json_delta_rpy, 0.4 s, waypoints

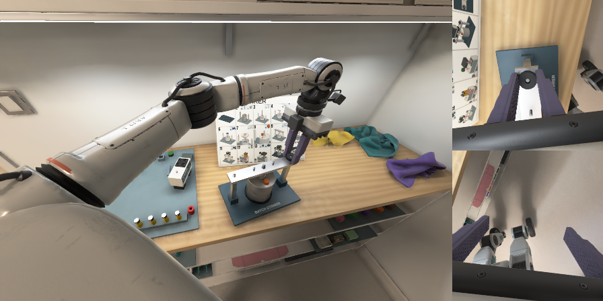R 361 -280 1129, 0 0 -100, -43 -90 0, 128. L 583 67 1014, 0 0 -100, -55 -84 0, 29. Base. Head 33 40. Camera 142 46 1363, 64 42 -64, 54 -84 0

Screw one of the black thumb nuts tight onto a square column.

{"right": {"position": {"x": 0.1, "y": 0.8, "z": 0.5}}, "left": {"position": {"x": 0.1, "y": 0.6, "z": 0.1}, "rotation": {"roll": 0.2, "pitch": 0.1, "yaw": 0.0}, "grip": 0.34}, "head": {"pan": -0.4, "tilt": 0.0}}
